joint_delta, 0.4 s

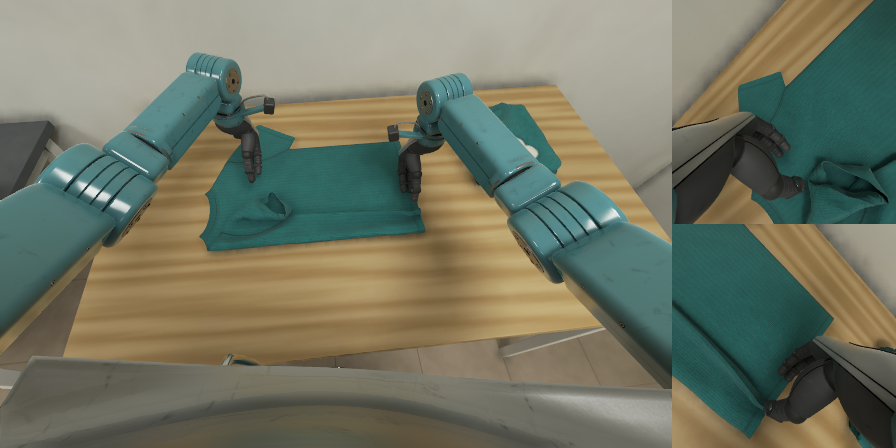R joints 57 6 -39 48 33 -88 15, 535 -141 849, -57 -8 -82, 81 13 -57, 41, tips 15 19 125, 21 75 125, 4 75 125. L joints 61 12 -40 42 37 -86 24, 562 211 860, -56 -9 -82, -82 -12 57, 42, tips 15 -18 124, 21 -75 125, 4 -75 125. Torso joints 361. Base. Camera 118 3 1401, 51 2 -86, 5 -100 0

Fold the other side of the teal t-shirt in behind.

R497503500510498500503501t500500500i500500500m500500500 L496505500512500499499501t500499500i500500500m500500500
